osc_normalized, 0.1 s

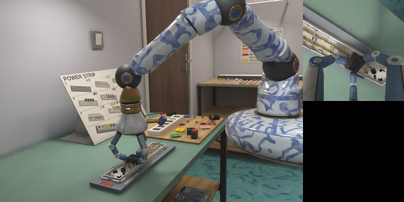R 428 378 27, 0 -4 -100, -2 100 -4, 44, tips 0 -24 131, 30 16 135, -28 15 133. Base. Camera 10 1021 348, 47 -86 -19, -88 -47 -4

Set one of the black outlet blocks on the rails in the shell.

[0.000, 0.000, 0.000, 0.000, 0.000, 0.000, 0.32, 0.000, -0.009, 0.003, -0.006, -0.003, 0.002, 0.000, 0.000, 0.000, 0.000, 0.000, 0.000]
